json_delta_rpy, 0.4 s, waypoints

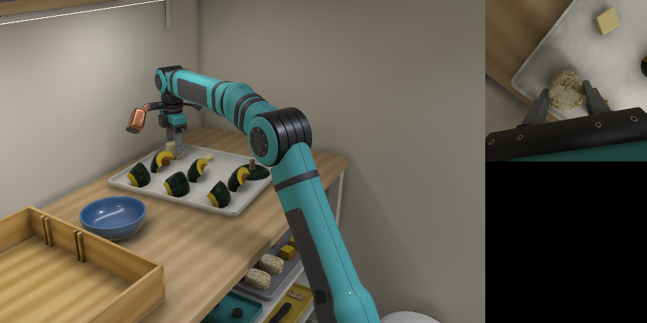R 940 -195 43, 0 0 -100, -97 26 0, 56. Base. Camera -240 724 668, 63 -66 -42, -72 -69 1

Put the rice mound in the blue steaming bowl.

{"arm": {"position": {"x": 0.1, "y": -0.2, "z": 0.9}, "rotation": {"roll": -0.1, "pitch": 0.0, "yaw": -0.4}, "grip": 0.48}, "base": {"forward": 0.5, "left": -0.2, "turn_left": 0.0}}
